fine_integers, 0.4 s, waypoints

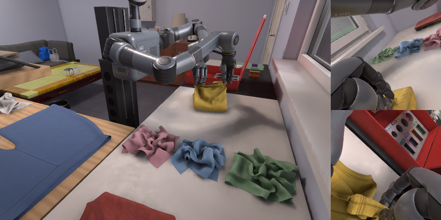R 554 78 880, 13 -31 -94, -8 94 -32, 0, tips 15 44 121, 24 57 124, 6 57 124, -13 53 121. L 422 15 875, 11 -32 -94, -67 68 -31, 0, tips 16 -46 121, 24 -57 125, 6 -58 123, -13 -53 121. Base. Camera 726 -876 1199, -43 77 -47, 87 49 0
55393,7789,88049,-1527,29796,-4900,0,1549,4411,12067,2445,5739,12396,560,5727,12378,-1308,5277,12088,42183,1467,87549,11390,-28619,5338,0,1595,-4602,12054,2442,-5734,12458,560,-5784,12329,-1312,-5317,12092,0,0,0

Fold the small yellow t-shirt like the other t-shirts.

54267,10378,85298,-1485,29412,-5653,0,2196,7054,10586,2247,3854,11551,560,4818,11964,-1317,5270,12090,41086,4082,84718,11308,-28446,6281,0,2129,-7269,10550,2247,-3676,11545,560,-4872,11919,-1320,-5309,12093,12,0,0
